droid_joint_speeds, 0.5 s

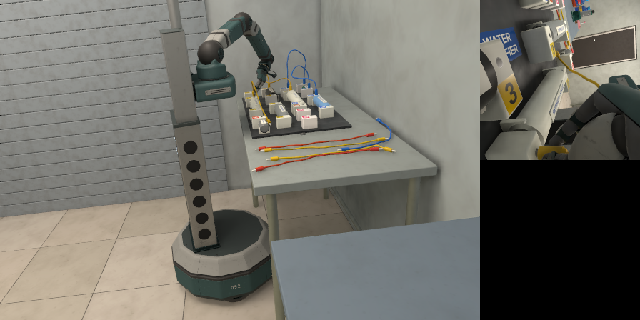R joints -50 67 69 102 138, 324 330 888, -59 -7 -80, -12 -98 17, 0, tips 14 36 123, 16 58 125, 7 45 63. Torso joints 686. Base. Camera -169 -1700 1371, 16 91 -39, 97 -22 -10

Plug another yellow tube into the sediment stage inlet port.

[0.00, 0.04, -0.02, -0.02, -0.01, 1.00, -0.004, -0.001, -0.001, 0.000, 0.000, 0.000, 0.000, 0.000, 0.000, -0.001, 0.000, 0.000, 0.000]
